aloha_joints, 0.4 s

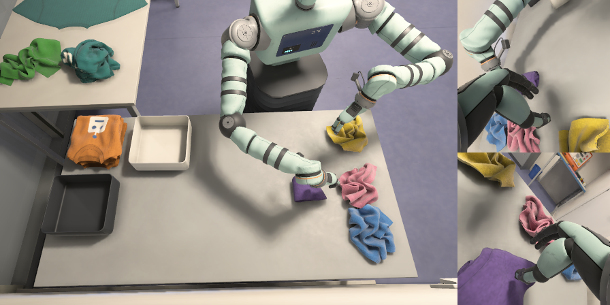R joints 72 37 -47 72 111 -81 -18, 601 -72 830, 0 -3 -100, 18 98 -3, 50, tips 12 8 104, 18 71 105, 3 71 105. L joints 77 51 -50 122 102 -90 47, 439 40 932, -4 8 -100, -45 89 8, 39, tips 12 -14 104, 18 -65 105, 3 -65 105. Torso joints 176. Base. Camera 831 -449 1797, -42 8 -91, 26 96 -3
[1.342, 0.886, -0.868, 2.128, 1.776, -1.566, 0.824, 0.48, 0.012, -0.014, 0.104, 0.018, -0.065, 0.105, 0.003, -0.065, 0.105, 1.261, 0.644, -0.826, 1.254, 1.930, -1.417, -0.306, 0.63, 0.012, 0.008, 0.104, 0.018, 0.071, 0.105, 0.003, 0.071, 0.105, 0.176, 0.000, 0.000, 0.000]

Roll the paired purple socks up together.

[1.344, 0.886, -0.868, 2.128, 1.776, -1.566, 0.825, 0.48, 0.012, -0.014, 0.104, 0.018, -0.065, 0.105, 0.003, -0.065, 0.105, 1.252, 0.717, -0.828, 1.304, 1.974, -1.407, -0.302, 0.74, 0.012, 0.004, 0.104, 0.018, 0.074, 0.105, 0.003, 0.074, 0.105, 0.176, 0.000, 0.000, 0.000]
